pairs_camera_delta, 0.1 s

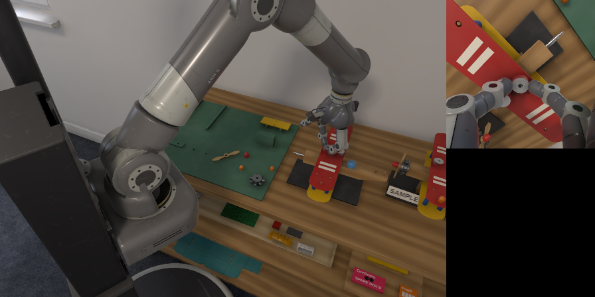R 337 -12 1059, 2 74 67, -29 -64 71, 22, tips 0 -24 175, 30 118 162, 0 21 178, -30 123 159. Base. Camera 1636, -2 -74 -67

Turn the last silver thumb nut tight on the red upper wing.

position x=+0 y=+3 z=+1 rotation rx=+0.2 ry=+8.1 rz=+7.4 grip=-17 thumb thumb_x=+0 thumb_y=+21 thumb_z=-10 index index_x=+0 index_y=-6 index_z=+5 middle middle_x=+0 middle_y=-33 middle_z=-17 ring ring_x=+0 ring_y=-8 ring_z=+6 | base forward=+0 left=+0 turn_left=+0.0
